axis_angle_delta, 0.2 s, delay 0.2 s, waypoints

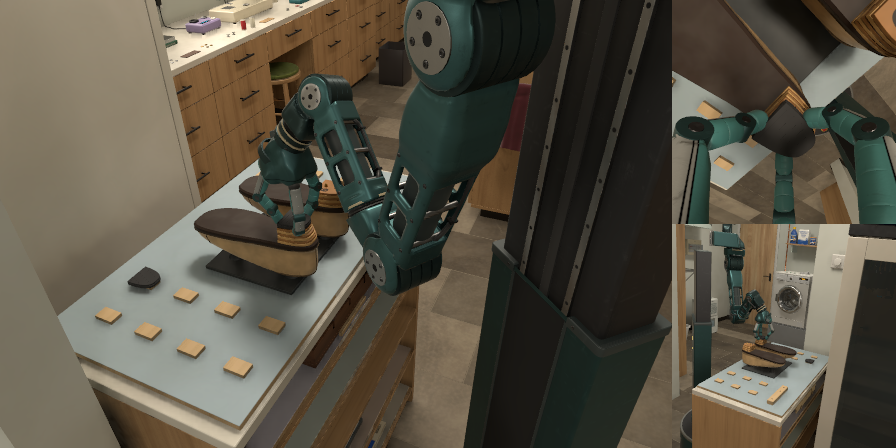R 195 -335 149, 1 -1 -100, -84 54 -1, 40, tips 0 -26 149, 25 15 150, -26 15 150. Base. Camera 351 427 664, -24 -79 -57, -94 33 -5

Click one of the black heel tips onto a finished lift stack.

position: 0.0 0.0 -1.8; rotation: 0.78 0.36 -0.51 1.0; gripper: 2.5; thumb: 0.0 3.0 -1.7; index: -4.2 -2.4 -3.1; middle: 4.3 -2.5 -3.1
base: 0.0 0.0 0.0
